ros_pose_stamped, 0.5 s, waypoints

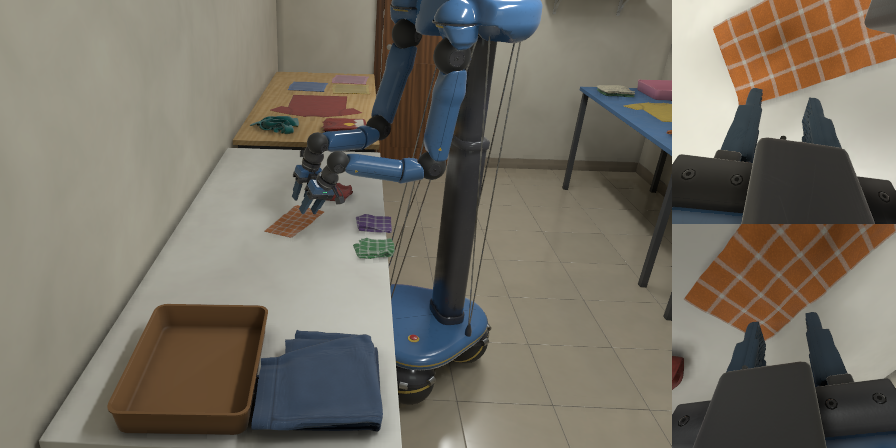R 522 -10 84, 25 -15 -96, 92 36 18, 40. L 516 113 85, 40 -28 -87, -88 -39 -28, 40. Base. Camera 825 1898 950, -20 -87 -45, -98 21 2
right_pose: {position: {x: 0.5223, y: -0.0103, z: 0.0838}, orientation: {x: 0.568, y: 0.810, z: 0.011, w: 0.146}}
right_gripper: {position: 0.0404}
left_pose: {position: {x: 0.5156, y: 0.1132, z: 0.0855}, orientation: {x: 0.793, y: -0.554, z: 0.252, w: 0.003}}
left_gripper: {position: 0.0404}
base: {forward: 0.0000, left: 0.0000, turn_left: 0.000}

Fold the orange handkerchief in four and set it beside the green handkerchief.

right_pose: {position: {x: 0.5715, y: 0.0007, z: 0.0627}, orientation: {x: 0.377, y: 0.925, z: 0.002, w: 0.032}}
right_gripper: {position: 0.0434}
left_pose: {position: {x: 0.5117, y: 0.0734, z: 0.0670}, orientation: {x: 0.907, y: -0.369, z: 0.195, w: 0.051}}
left_gripper: {position: 0.0434}
base: {forward: 0.0001, left: 0.0000, turn_left: 0.000}
